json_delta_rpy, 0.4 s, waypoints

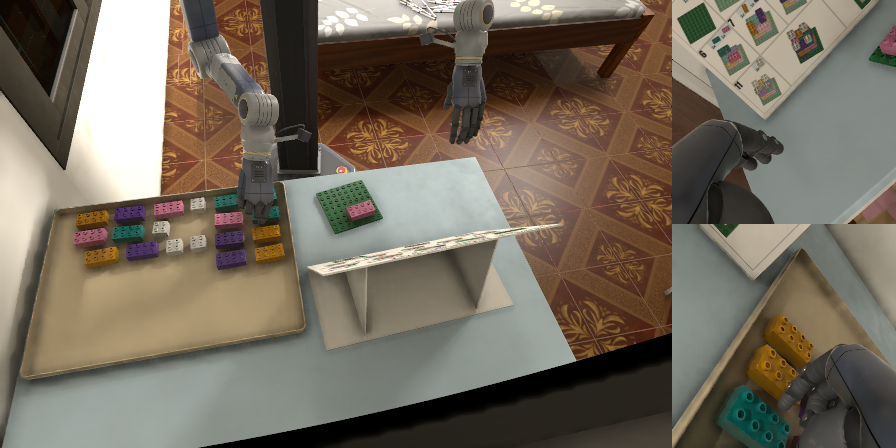R 504 -56 35, 3 -21 -98, 99 15 0, 22, tips 16 21 124, 15 72 125, 6 43 74, -10 40 66, -21 39 59. L 303 411 132, 0 0 -100, -100 0 0, 96, tips 15 12 123, 21 -106 124, 4 -106 125, -12 -107 122, -28 -104 102. Base. Camera 1063 81 836, -55 4 -84, 2 100 4

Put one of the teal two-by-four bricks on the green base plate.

{"right": {"position": {"x": 0.0, "y": -0.4, "z": -8.3}, "grip": 0.23, "thumb": {"thumb_x": 0.2, "thumb_y": -0.8, "thumb_z": 0.6}, "index": {"index_x": 0.0, "index_y": -0.8, "index_z": 0.0}, "middle": {"middle_x": 0.0, "middle_y": 0.1, "middle_z": 0.2}, "ring": {"ring_x": -0.1, "ring_y": 0.1, "ring_z": 0.0}, "little": {"little_x": 0.5, "little_y": -0.1, "little_z": -0.5}}, "left": {"position": {"x": 0.1, "y": 0.0, "z": 0.0}, "rotation": {"roll": 0.1, "pitch": 0.0, "yaw": 0.0}, "thumb": {"thumb_x": 0.0, "thumb_y": -0.2, "thumb_z": 0.1}, "index": {"index_x": 0.0, "index_y": 0.3, "index_z": 0.1}, "middle": {"middle_x": 0.0, "middle_y": 0.2, "middle_z": 0.0}, "ring": {"ring_x": -0.1, "ring_y": 0.0, "ring_z": 0.0}}, "base": {"forward": 0.1, "left": 0.1, "turn_left": 0.0}}
